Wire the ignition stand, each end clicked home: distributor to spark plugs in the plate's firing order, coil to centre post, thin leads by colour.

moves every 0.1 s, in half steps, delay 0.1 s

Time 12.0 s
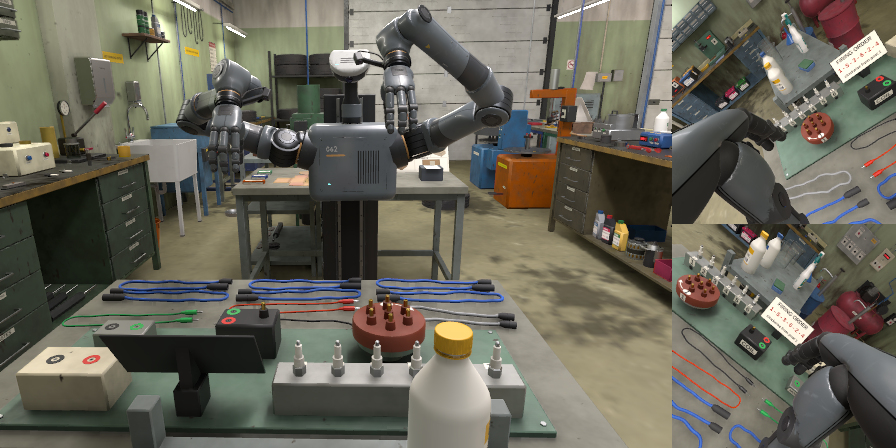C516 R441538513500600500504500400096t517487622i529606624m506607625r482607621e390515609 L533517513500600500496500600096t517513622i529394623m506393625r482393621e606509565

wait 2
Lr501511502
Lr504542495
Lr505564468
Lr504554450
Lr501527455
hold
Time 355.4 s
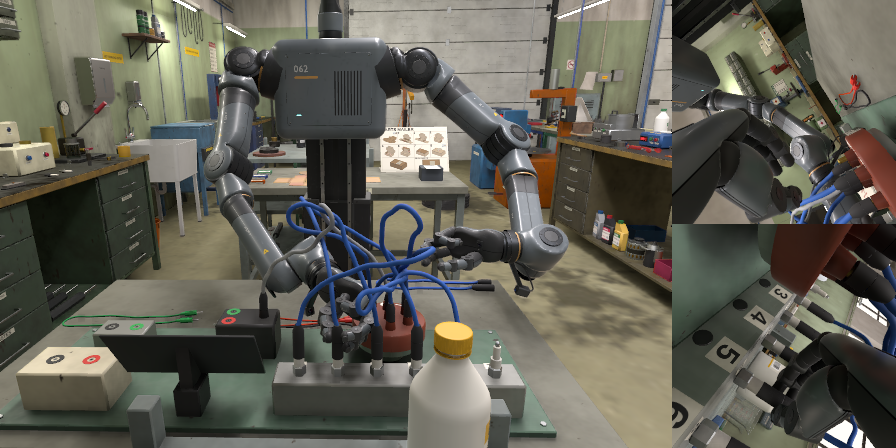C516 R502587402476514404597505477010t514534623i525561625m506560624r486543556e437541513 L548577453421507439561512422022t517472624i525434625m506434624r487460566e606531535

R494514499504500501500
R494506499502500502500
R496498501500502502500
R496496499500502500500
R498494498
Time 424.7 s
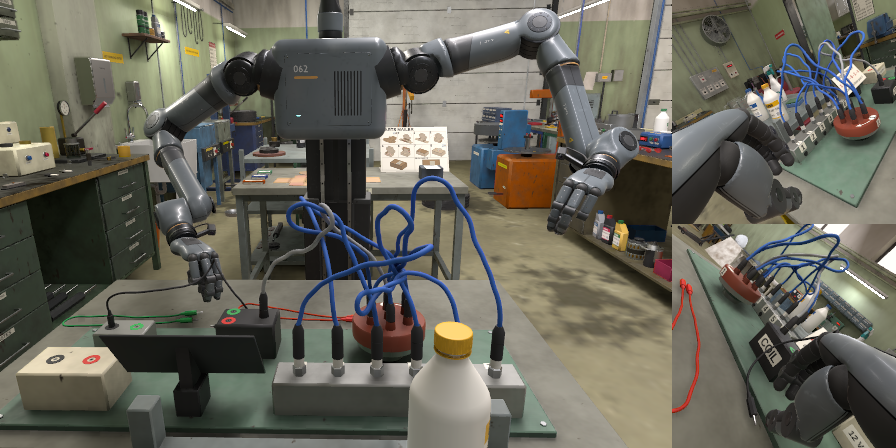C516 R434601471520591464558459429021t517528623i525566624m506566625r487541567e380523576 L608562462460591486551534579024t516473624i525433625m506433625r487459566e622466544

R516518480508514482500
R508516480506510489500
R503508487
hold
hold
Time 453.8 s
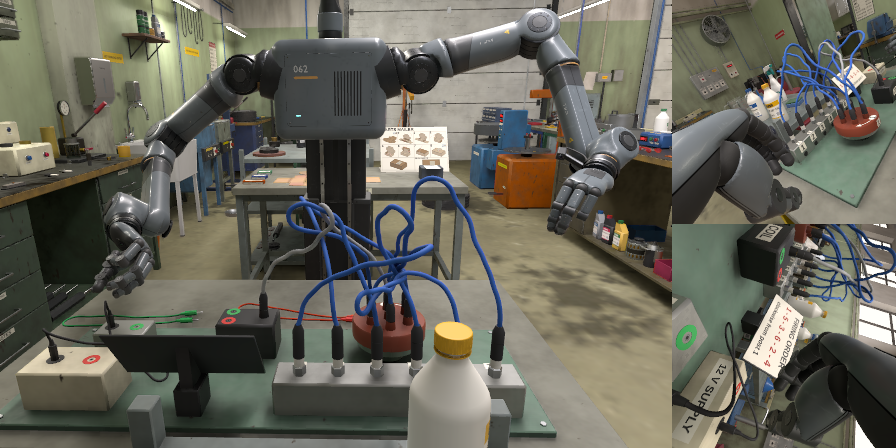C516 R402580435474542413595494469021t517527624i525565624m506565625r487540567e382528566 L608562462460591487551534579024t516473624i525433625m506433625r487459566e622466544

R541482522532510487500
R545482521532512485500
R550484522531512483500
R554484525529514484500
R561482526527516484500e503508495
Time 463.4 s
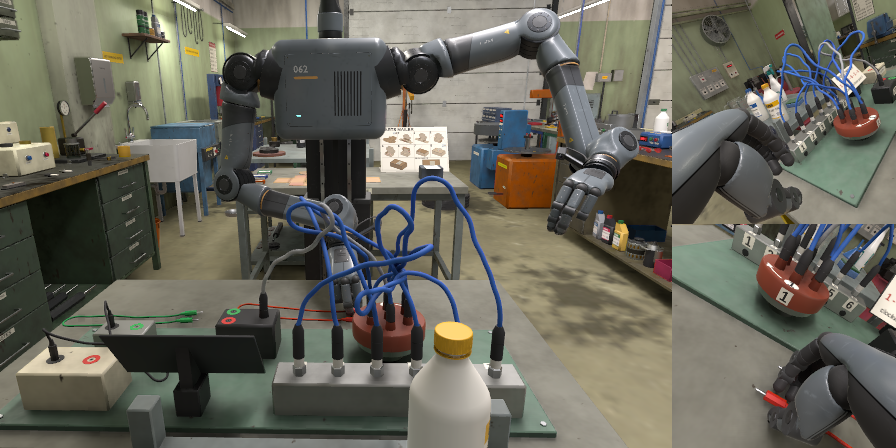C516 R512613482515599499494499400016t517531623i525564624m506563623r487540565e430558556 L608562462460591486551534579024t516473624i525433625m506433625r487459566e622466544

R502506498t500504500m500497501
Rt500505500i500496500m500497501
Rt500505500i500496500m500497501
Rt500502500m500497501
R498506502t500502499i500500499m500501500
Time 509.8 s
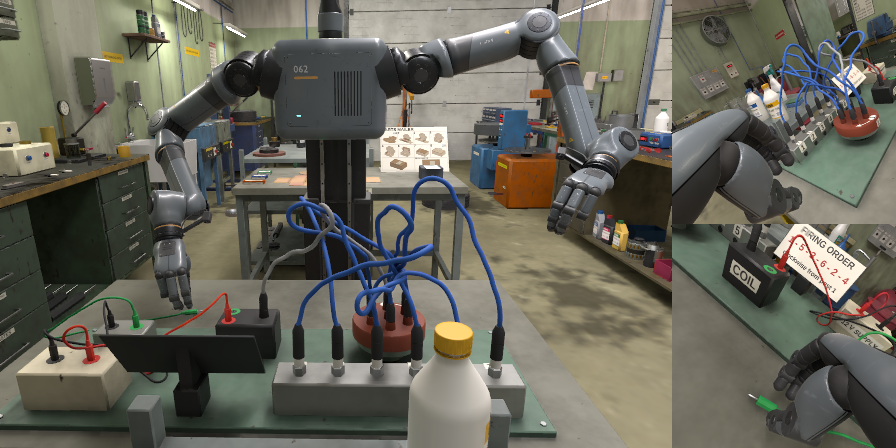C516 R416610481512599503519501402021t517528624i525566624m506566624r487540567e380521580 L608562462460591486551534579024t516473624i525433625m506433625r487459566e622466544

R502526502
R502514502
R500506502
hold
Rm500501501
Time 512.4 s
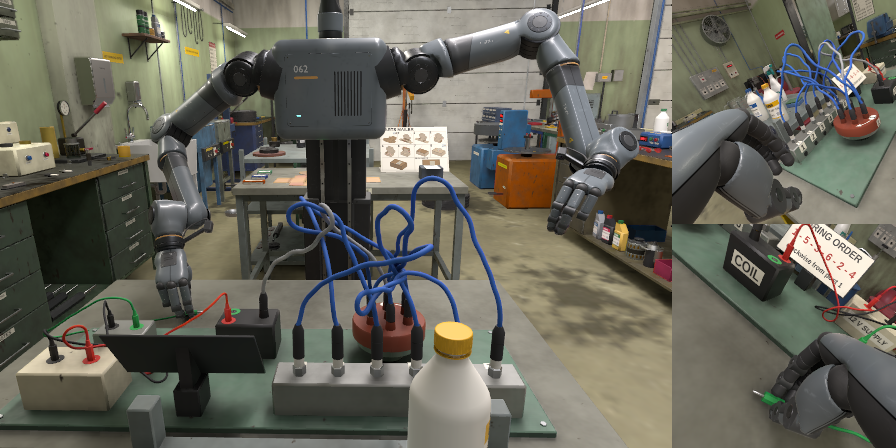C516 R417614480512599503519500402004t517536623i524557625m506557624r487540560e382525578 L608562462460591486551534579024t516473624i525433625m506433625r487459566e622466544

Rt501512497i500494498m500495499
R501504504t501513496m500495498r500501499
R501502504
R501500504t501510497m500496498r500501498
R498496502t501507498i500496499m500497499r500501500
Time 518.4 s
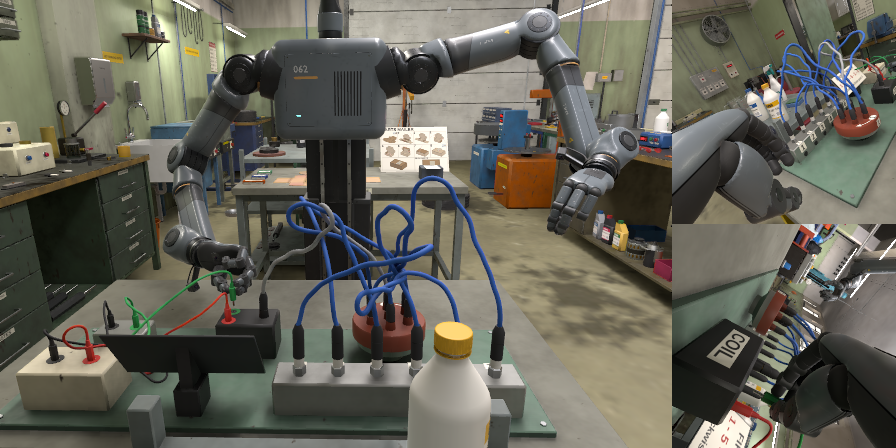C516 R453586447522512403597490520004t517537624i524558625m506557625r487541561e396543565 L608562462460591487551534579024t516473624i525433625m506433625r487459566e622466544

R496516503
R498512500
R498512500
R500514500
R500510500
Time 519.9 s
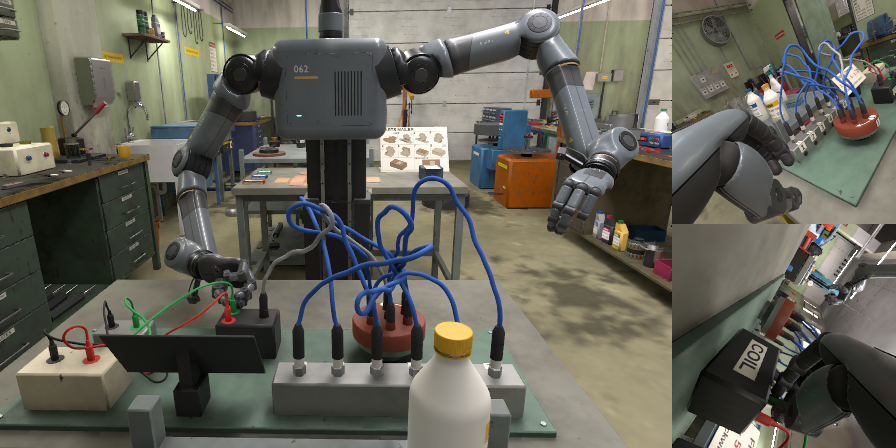C516 R452593448522511403597491521004t515537623i524558625m506558625r487541563e399545563 L608562462460591486551534579024t516473624i525433625m506433625r487459566e622467544

R496506501502500502500
R498500498500500500500
R500498498
R500498500500500500500
hold
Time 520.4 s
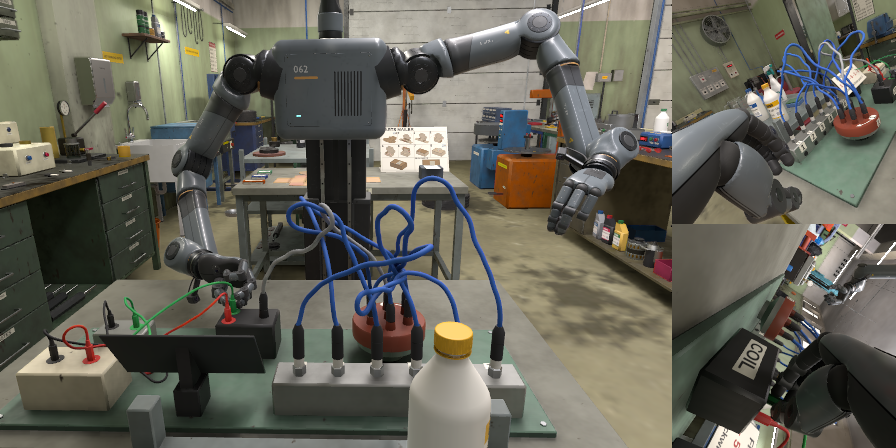C516 R452593448522511403597490521004t516537623i524558625m506558625r487541563e399545563 L608562462460591486551534579024t516473624i525433625m506433625r487459566e622466544

hold
R498502498t502505499i500497499m500498499r500499501
R498504500t501499499i500501499m500502499r500499502
Rt501493500i501507500m500507500r500499503
R498500500t501491500i501508500m500508500r500500503
R498494511t501491501i501507500m500507501
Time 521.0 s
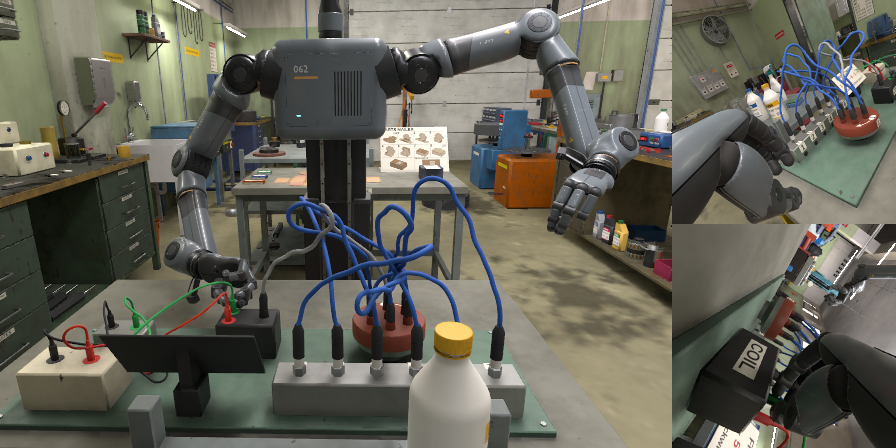C516 R452593448522511403597491521007t516536623i525559625m506560624r487540565e399545563 L608562462460591486551534579024t516473624i525433625m506433625r487459566e622466544

R497488525t500495500m500503500
R493476544
R488464560
R487460566
R488462562
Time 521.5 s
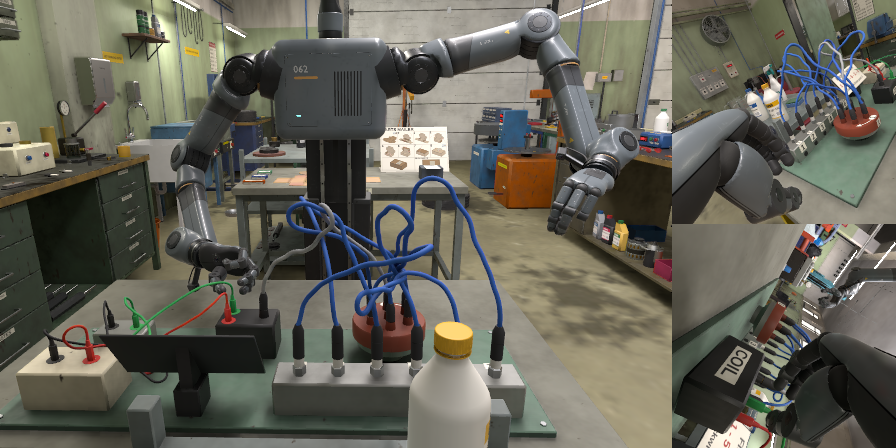C516 R450588456522512403597491521022t517527623i525566625m506566624r487540567e396542573 L608562462460591487551534579024t516473624i525433625m506433625r487459566e622466544

R493478536
R498494511
hold
R500500498
R501498506t500497500i500503500m500503500
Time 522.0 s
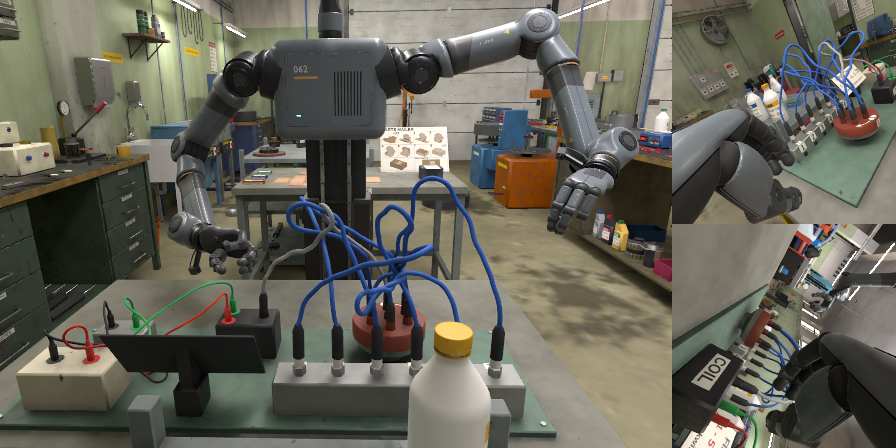C516 R449583465522511403597491521022t517527623i525566625m506566624r487540567e393537581 L608562462460591486551534579024t516473624i525433625m506433625r487459566e622466544

R509486533500506500500t500491500i501509500m500509500
R515474560500514500500t500489500i501511500m500511500
R517468574500518502500
R518466576500518502500
R517466574500518500500i500501500
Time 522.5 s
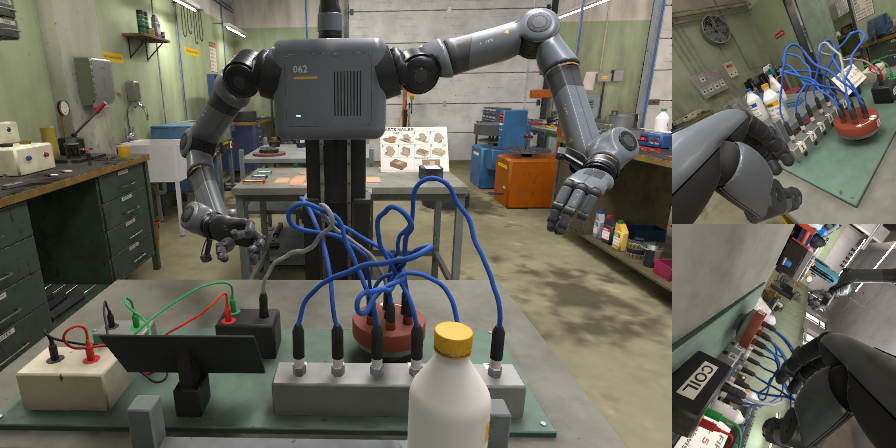C516 R451578475513512402599491512042t517518623i526577625m506576624r487540567e397534595 L608562462460591487551534579024t516473624i525433625m506433625r487459566e622466544

R519468572498518498500
R517468572498518500500
R516470568500518500500
R511480541
R505492513
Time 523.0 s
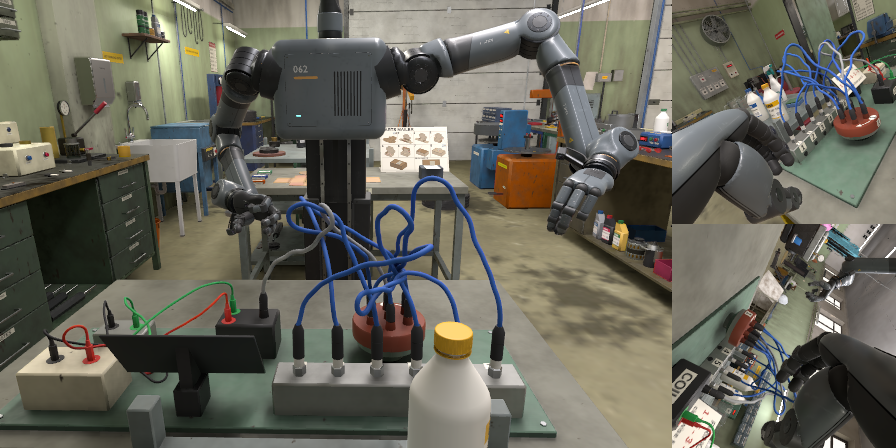C516 R455569494496512401599491495045t517516623i526578625m506577624r487540567e413524619 L608562462460591486551534579024t516473624i525433625m506433625r487459566e622466544

hold
hold
hold
hold
R502500502500502500500
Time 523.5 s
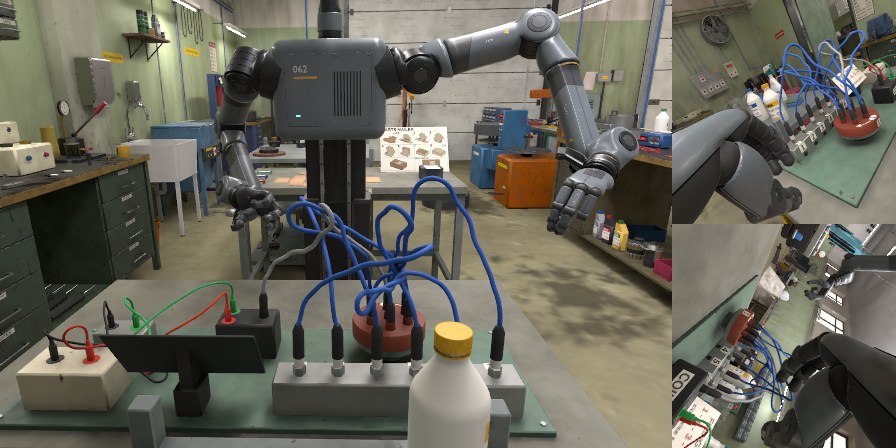C516 R455568496495511401599491494045t517516623i526578625m506577624r487540567e415522621 L607562461460591487551534579024t516473624i525433625m506433625r487459566e622466544

R500500502
R500500500500500500500
hold
hold
hold
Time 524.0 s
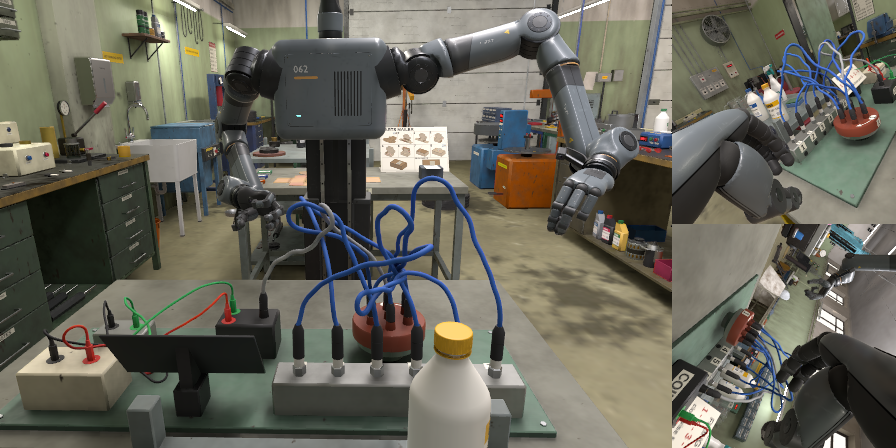C516 R455568496494511401599491493045t517516623i526578625m506577624r487540567e415522621 L608562462460591487551534579024t516473624i525433625m506433625r487459566e622466544

hold
hold
hold
hold
hold
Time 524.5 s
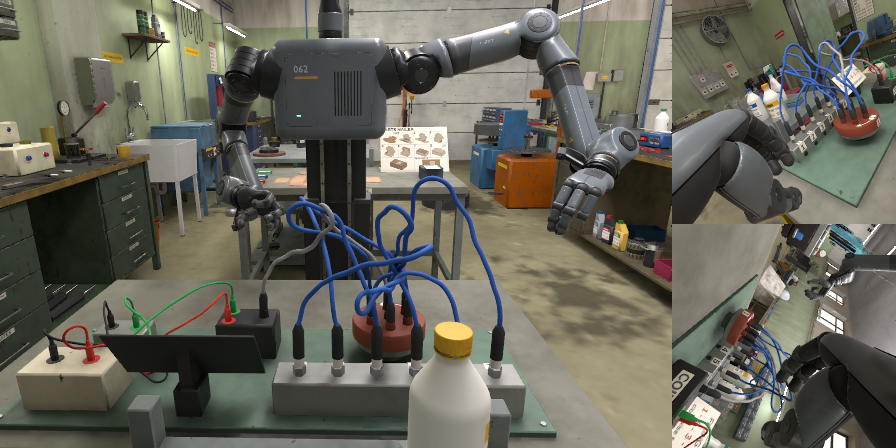C516 R455568496494511401599491493045t517516623i526578625m506577624r487540567e415522621 L608562462460591486551534579024t516473624i525433625m506433625r487459566e622466544

hold
hold
hold
hold
hold
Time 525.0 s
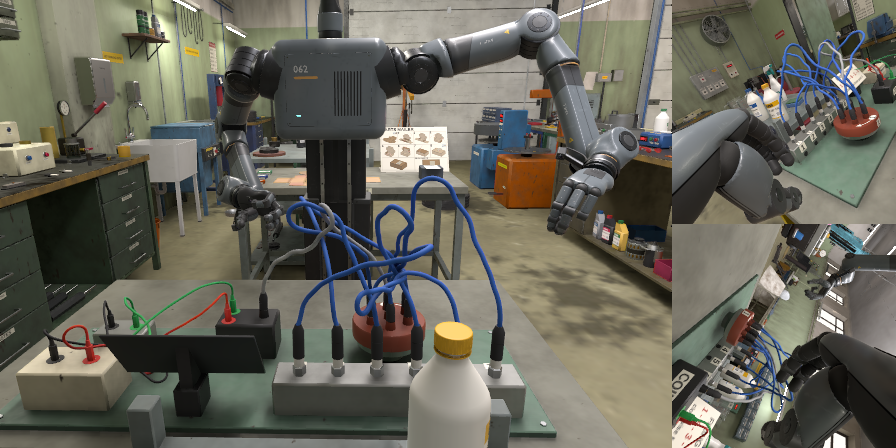C516 R455568496494511401599491493045t517516623i526578625m506577624r487540567e415522621 L608562462460591486551534579024t516473624i525433625m506433625r487459566e622466544

done
